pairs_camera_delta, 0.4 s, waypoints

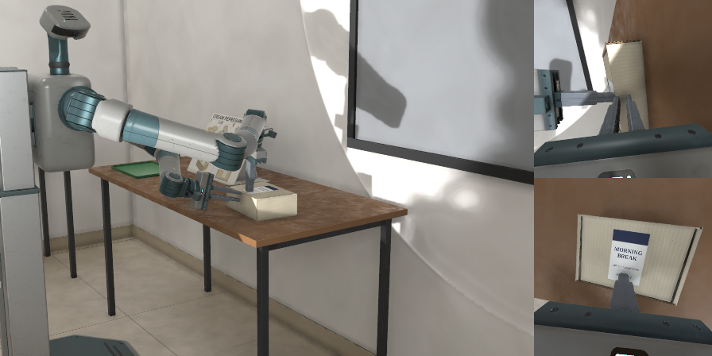R -63 36 2491, -9 92 39, 49 38 -79, 0. L -109 64 2473, 84 15 52, -23 97 8, 14. Base. Camera 652, 0 -98 -21

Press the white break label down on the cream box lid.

R: position x=+7 y=-47 z=-24 rotation rx=-0.5 ry=-0.1 rz=+0.7 grip=+15 | L: position x=-10 y=+0 z=+3 rotation rx=-0.2 ry=+0.0 rz=+0.2 grip=-1 | base forward=+0 left=+0 turn_left=+0.0
